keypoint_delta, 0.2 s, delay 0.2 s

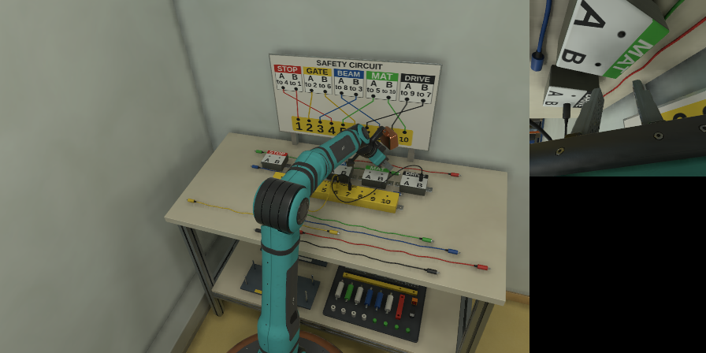R 322 1078 1235, 57 79 22, -37 0 93, 40. Base. Camera 1150, -9 66 75, 99 14 0

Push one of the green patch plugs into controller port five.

R501504499500500500500499500 B500500500
